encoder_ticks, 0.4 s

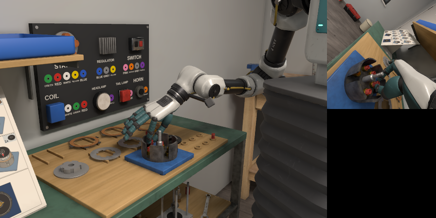R joints -24 31 126 16 -49 -7, 372 -321 72, 27 -22 -94, 90 41 16, 49, tips 19 34 124, 21 57 127, 4 139 114, -16 134 108, -35 118 91. Torso joints 437. Base. Camera 654 476 405, -36 -89 -27, -93 37 1
1771,2405,3481,2228,1490,1964,49,19,34,124,21,57,127,4,139,114,-16,134,108,-35,118,91,437,0,0,2048

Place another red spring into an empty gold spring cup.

1774,2390,3467,2227,1498,1947,34,19,39,123,20,52,125,4,139,114,-16,134,108,-34,118,91,437,0,0,2048
